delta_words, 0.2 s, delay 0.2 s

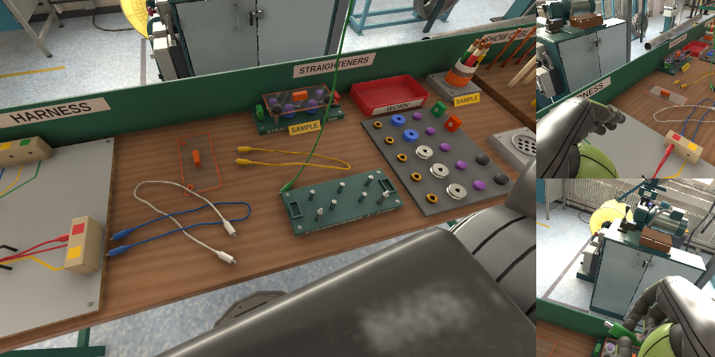R 37 38 357, -38 93 4, -16 -11 98, 0, tips 18 36 106, 18 57 108, 7 45 63, -10 43 56, -22 42 51. L -564 228 97, 60 79 -12, -29 8 -95, 96, tips 15 12 123, 21 -106 124, 4 -106 125, -13 -107 122, -28 -104 102. Base. Head -23 57. Camera 486, 0 84 55, 100 0 0

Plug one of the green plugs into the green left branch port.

R right 4 up 102 away 8 tipaway 1 cw 14 tipleft 6t503522485i505480485m500499500r500500500l500500500 L right 0 B500500500 E500500
